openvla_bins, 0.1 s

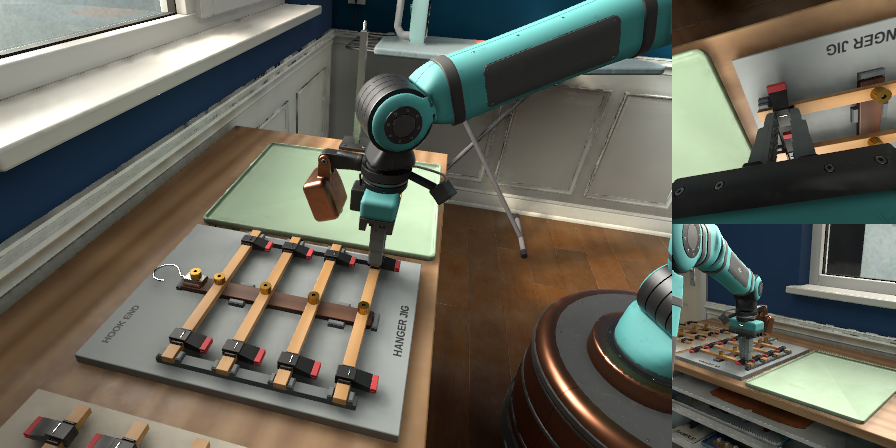R 63 44 688, -4 83 55, -24 53 -82, 16. Base. Camera 467, 4 -84 -55

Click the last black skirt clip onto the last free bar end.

129 129 128 128 128 128 0 128 128 128
